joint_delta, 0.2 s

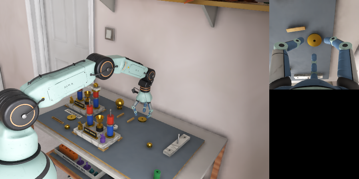R joints 6 64 43 1 66 32, 667 -71 61, -1 1 -100, 79 -62 -1, 64, tips 0 -40 146, 34 20 146, -35 20 147. Torso joints 278. Base. Camera -351 -727 754, 74 53 -41, 60 -80 6

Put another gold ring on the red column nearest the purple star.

R500498505499494500500t500500500i500500500m500500500 B500500500
